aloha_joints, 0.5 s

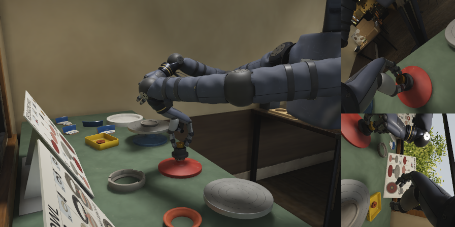R joints 41 61 -28 99 83 -54 -67, 620 -335 211, 66 -13 -74, 27 96 7, 53, tips 15 13 124, 24 81 125, 6 80 125, -10 40 66, -22 39 59. L joints 81 -13 -89 35 116 -99 -112, 499 -107 98, 0 0 -100, 95 32 0, 28, tips 16 -24 125, 24 -67 125, 6 -67 125, -10 -42 56, -22 -42 51. Torso joints 676. Base. Camera 644 800 434, -12 -96 -24, -99 12 0
[1.409, -0.230, -1.550, 0.612, 2.025, -1.729, -1.954, 0.29, 0.016, -0.024, 0.125, 0.024, -0.067, 0.125, 0.006, -0.067, 0.125, -0.010, -0.042, 0.056, -0.022, -0.042, 0.051, 0.723, 1.062, -0.484, 1.730, 1.443, -0.945, -1.162, 0.55, 0.015, 0.013, 0.124, 0.024, 0.081, 0.125, 0.006, 0.080, 0.125, -0.010, 0.040, 0.066, -0.022, 0.039, 0.059, 0.676, 0.000, 0.000, 0.000]

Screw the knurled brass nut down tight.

[1.410, 0.181, -1.590, 1.320, 1.887, -1.005, -0.824, 0.38, 0.016, -0.020, 0.124, 0.023, -0.072, 0.125, 0.006, -0.072, 0.125, -0.010, -0.041, 0.062, -0.021, -0.040, 0.056, 0.723, 1.062, -0.483, 1.728, 1.445, -0.945, -1.164, 0.55, 0.015, 0.013, 0.124, 0.024, 0.081, 0.125, 0.006, 0.080, 0.125, -0.010, 0.040, 0.066, -0.021, 0.039, 0.059, 0.676, 0.000, 0.000, 0.000]
